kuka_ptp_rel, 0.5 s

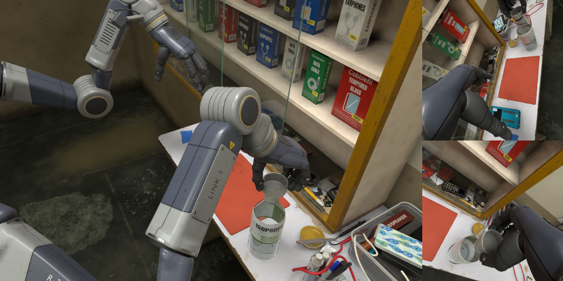R joints 44 73 -57 88 47 -91 33, 592 -262 233, 0 0 -100, 99 -10 0, 44, tips 15 15 124, 21 73 125, 4 75 125, -12 68 122, -28 70 109. L joints 1 67 -7 82 37 -116 -21, 548 84 297, 0 0 -100, -63 78 0, 96, tips 15 12 123, 21 -106 124, 4 -106 125, -13 -107 122, -28 -104 102. Torso joints 497. Camera 263 -586 699, 38 67 -63, 87 -49 0

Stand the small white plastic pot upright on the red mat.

R: PTP_REL {A1 -0.10, A2 1.66, A3 -0.16, A4 -0.26, A5 1.37, A6 -0.39, A7 0.64}
R: GRIP(29.1)
R: SET_thumb({thumb_x -1.7, thumb_y 0.4, thumb_z -0.7})
L: PTP_REL {A1 -0.02, A2 0.06, A3 -0.01, A4 -0.07, A5 -0.01, A6 0.00, A7 0.01}
